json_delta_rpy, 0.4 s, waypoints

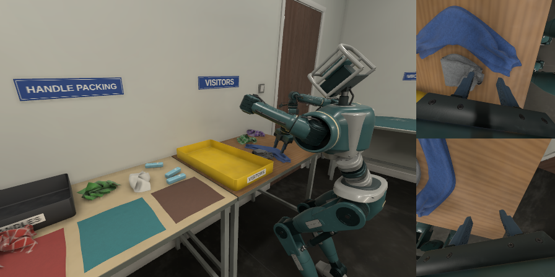R 420 -269 952, 1 0 -100, 51 -86 0, 61. L 318 34 859, 29 -6 -96, -94 18 -29, 50. Base. Camera -289 1059 1287, 76 -58 -30, -61 -79 -2

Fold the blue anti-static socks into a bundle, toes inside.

{"right": {"position": {"x": 0.0, "y": -0.2, "z": 0.0}}, "left": {"position": {"x": -36.3, "y": -25.4, "z": -13.8}, "rotation": {"roll": 2.3, "pitch": 10.6, "yaw": -6.7}, "grip": 0.54}}
